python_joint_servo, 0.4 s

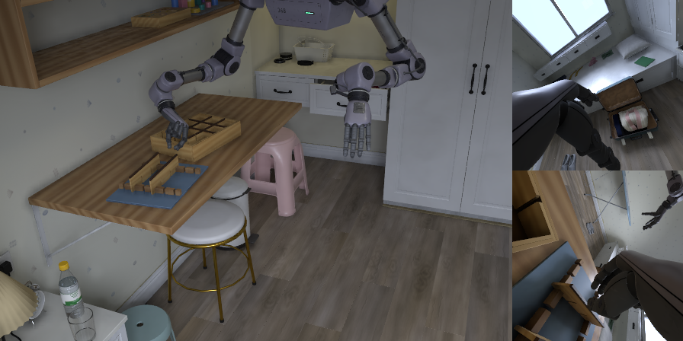R joints 3 23 91 69 -77 -127, 465 -289 992, 58 16 -80, -34 94 -6, 15, tips 15 32 124, 22 62 125, 5 61 125, -11 40 66, -27 37 59. L joints -34 20 134 -11 -68 49, 306 367 1100, 7 -2 -100, -86 -51 -5, 96, tips 15 12 123, 26 -105 124, 5 -106 125, -16 -106 122, -40 -102 103. Torso joints 707. Base. Camera 1597 1147 1757, -66 -60 -44, -66 75 -4
right.servo_j([0.050, 0.408, 1.585, 1.198, -1.350, -2.221])
right.gripper.move(0.015)
right.move_thumb(0.015, 0.032, 0.124)
right.move_index(0.022, 0.062, 0.125)
right.move_middle(0.005, 0.061, 0.125)
right.move_ring(-0.011, 0.040, 0.066)
right.move_little(-0.027, 0.037, 0.059)
left.servo_j([-0.598, 0.353, 2.346, -0.184, -1.195, 0.862])
left.gripper.move(0.096)
left.move_thumb(0.015, 0.012, 0.123)
left.move_index(0.026, -0.105, 0.124)
left.move_middle(0.005, -0.106, 0.125)
left.move_ring(-0.016, -0.106, 0.122)
left.move_little(-0.040, -0.102, 0.103)
torso.move(0.707)
base.move(0.000, 0.000, 0.000)

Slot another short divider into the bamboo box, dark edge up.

right.servo_j([0.186, 0.352, 1.378, 1.170, -1.456, -2.400])
right.move_middle(0.005, 0.062, 0.125)
right.move_ring(-0.011, 0.040, 0.065)
right.move_little(-0.027, 0.037, 0.060)
left.servo_j([-0.598, 0.353, 2.346, -0.182, -1.196, 0.862])
